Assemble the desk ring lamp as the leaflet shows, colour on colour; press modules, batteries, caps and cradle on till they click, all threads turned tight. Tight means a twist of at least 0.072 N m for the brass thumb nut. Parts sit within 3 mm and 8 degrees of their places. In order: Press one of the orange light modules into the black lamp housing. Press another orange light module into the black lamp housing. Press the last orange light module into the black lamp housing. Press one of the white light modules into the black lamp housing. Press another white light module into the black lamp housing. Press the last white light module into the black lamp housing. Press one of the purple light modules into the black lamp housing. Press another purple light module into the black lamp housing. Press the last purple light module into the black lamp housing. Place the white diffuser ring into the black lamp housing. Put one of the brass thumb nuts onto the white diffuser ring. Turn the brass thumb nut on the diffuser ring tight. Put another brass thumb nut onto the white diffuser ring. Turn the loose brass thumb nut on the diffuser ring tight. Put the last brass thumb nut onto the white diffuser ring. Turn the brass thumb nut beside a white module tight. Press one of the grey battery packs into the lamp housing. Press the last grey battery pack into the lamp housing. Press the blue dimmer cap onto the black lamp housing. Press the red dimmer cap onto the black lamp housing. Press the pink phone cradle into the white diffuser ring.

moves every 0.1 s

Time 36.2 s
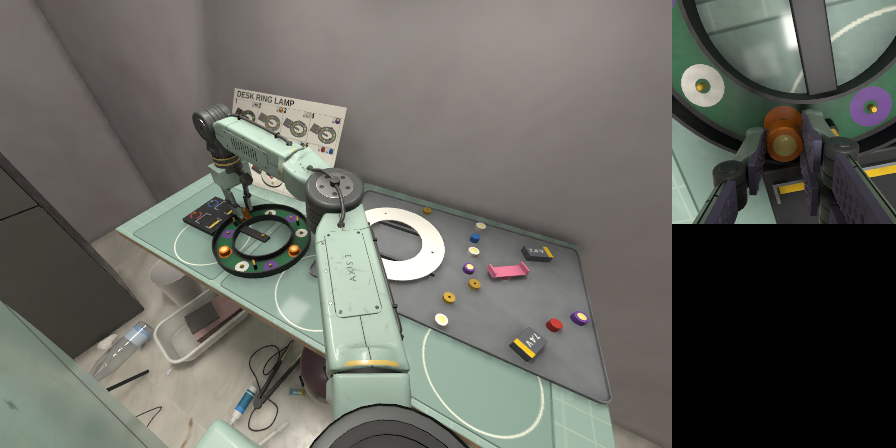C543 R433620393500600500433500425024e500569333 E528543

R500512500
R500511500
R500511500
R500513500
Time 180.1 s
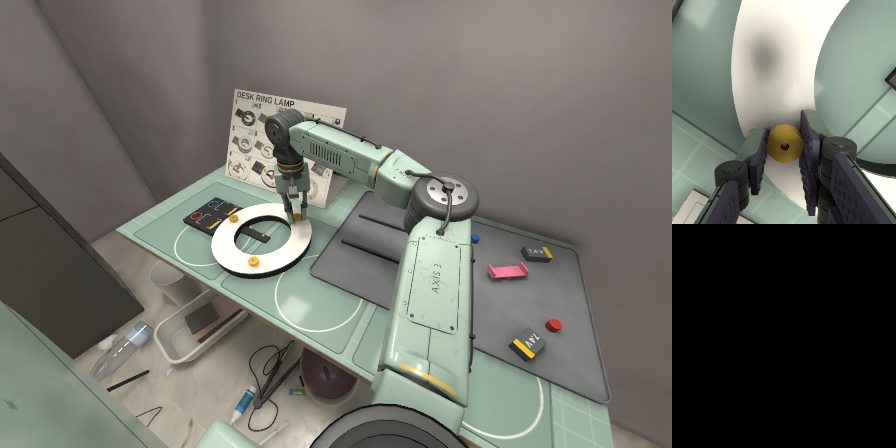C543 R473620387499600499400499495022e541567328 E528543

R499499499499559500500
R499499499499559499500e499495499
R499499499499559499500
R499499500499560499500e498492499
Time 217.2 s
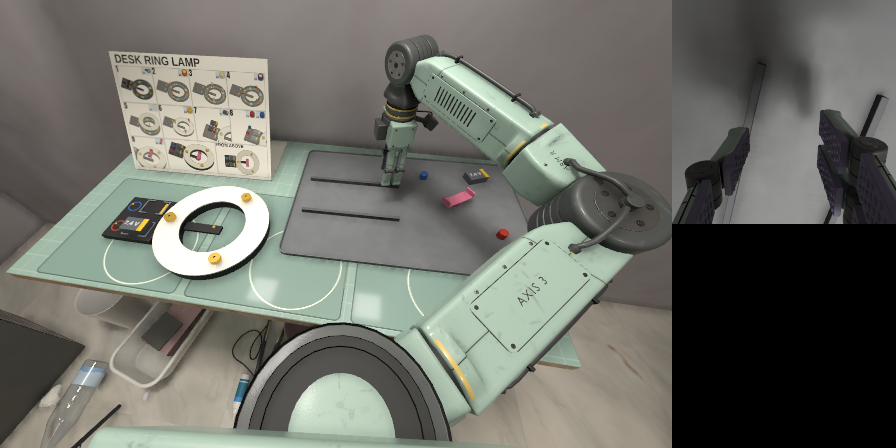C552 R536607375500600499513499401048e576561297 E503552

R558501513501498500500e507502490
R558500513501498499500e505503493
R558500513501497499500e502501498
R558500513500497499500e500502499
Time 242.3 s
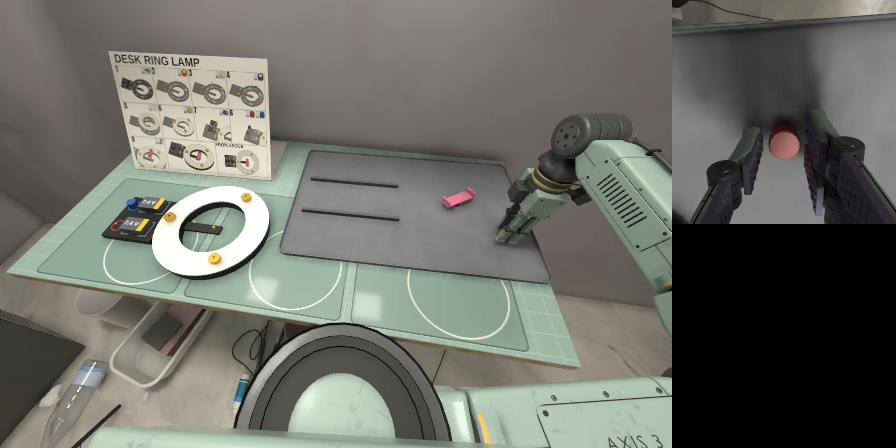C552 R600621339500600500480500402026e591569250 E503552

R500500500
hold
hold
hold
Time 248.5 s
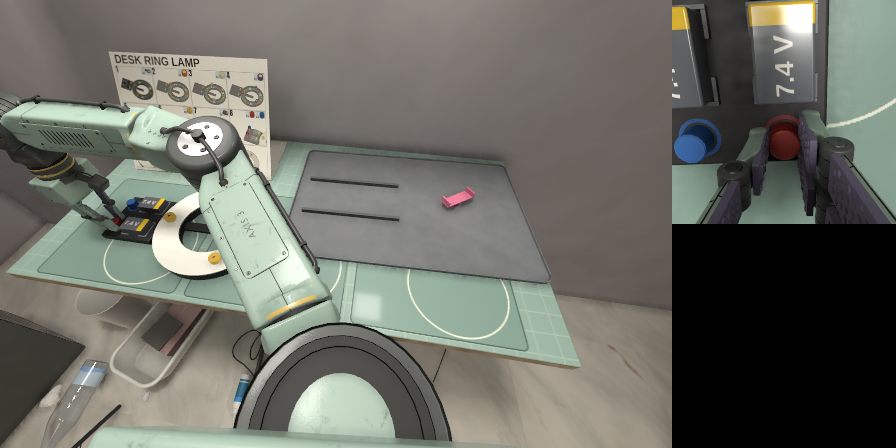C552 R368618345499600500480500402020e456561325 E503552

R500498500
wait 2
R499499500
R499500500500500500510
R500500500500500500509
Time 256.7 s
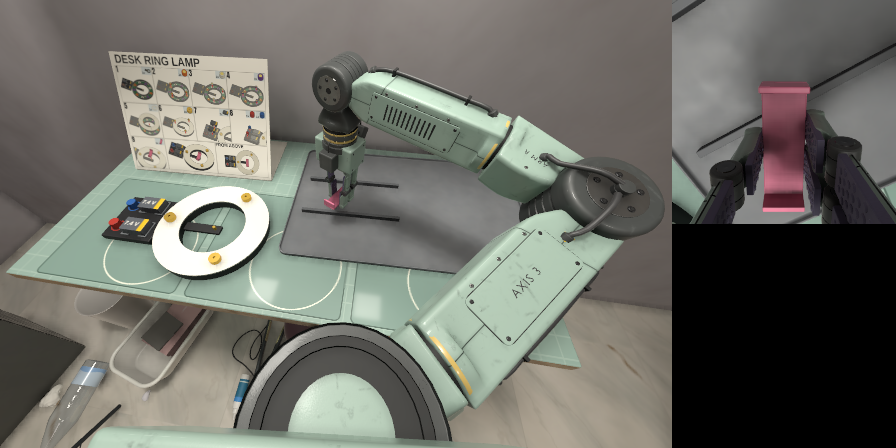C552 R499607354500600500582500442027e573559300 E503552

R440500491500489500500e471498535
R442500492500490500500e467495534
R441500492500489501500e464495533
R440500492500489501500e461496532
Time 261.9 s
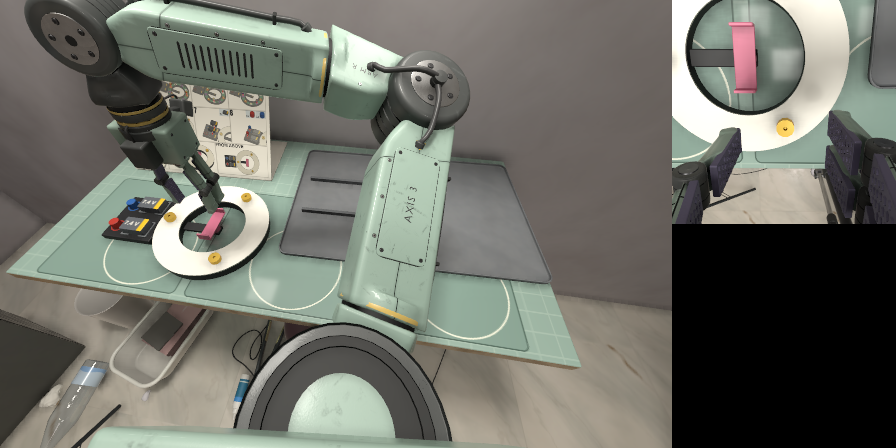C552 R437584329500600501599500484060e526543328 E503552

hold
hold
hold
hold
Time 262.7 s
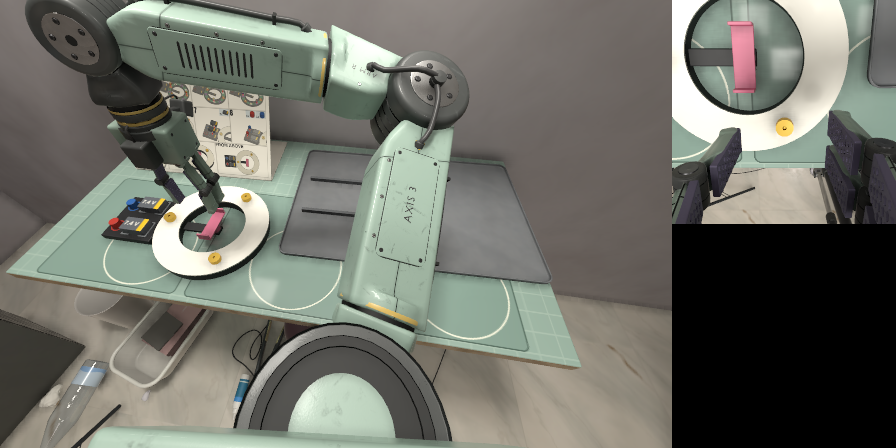C552 R437584329500600500599500484060e525543328 E503552

done
